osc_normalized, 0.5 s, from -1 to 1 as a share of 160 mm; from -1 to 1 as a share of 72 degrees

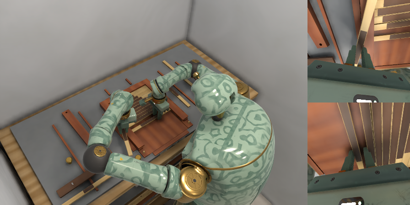R 429 -113 38, -1 0 -100, 94 -35 -1, 27. L 492 88 96, 1 0 -100, -65 -76 0, 17. Base. Camera 41 663 1137, 31 -58 -76, -85 -52 5

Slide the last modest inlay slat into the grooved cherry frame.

[0.006, -0.002, 0.070, 0.000, 0.001, 0.004, 0.62, -0.207, -0.065, -0.008, 0.003, 0.002, -0.289, 0.78, 0.000, 0.000, 0.000]
